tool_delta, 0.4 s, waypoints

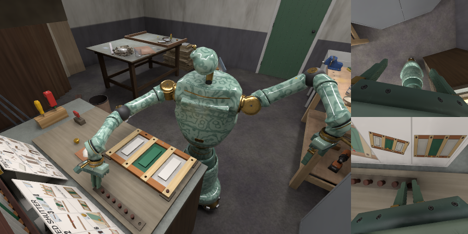R -369 771 469, -11 94 -31, -94 0 33, 15. L 629 610 513, 0 100 0, -91 0 -42, 110. Base. Camera 827, 1 61 80, 100 -1 0

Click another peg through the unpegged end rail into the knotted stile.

R502500486500500500492 L500500499500501500500 B500500500
